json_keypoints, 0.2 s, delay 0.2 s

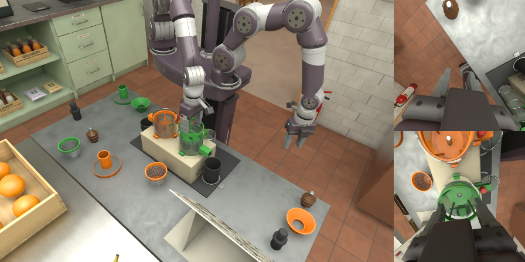R 266 199 244, 0 -1 -100, -100 -7 0, 71. L 21 525 198, 0 1 -100, 73 -68 0, 42. Base. Camera 813 687 903, -56 -47 -68, -67 74 4
{"right": {"points": [266.4, 200.2, 363.9, 311.3, 202.2, 243.8, 220.9, 196.0, 244.0]}, "left": {"points": [20.7, 524.0, 318.4, 43.3, 503.8, 198.2, -1.9, 545.7, 198.5]}, "base": [0.0, 0.0, 0.000]}

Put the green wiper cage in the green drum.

{"right": {"points": [266.5, 202.7, 353.4, 315.0, 205.0, 233.3, 217.7, 198.3, 233.5]}, "left": {"points": [20.9, 524.0, 318.3, 43.4, 503.9, 198.1, -1.8, 545.8, 198.4]}}
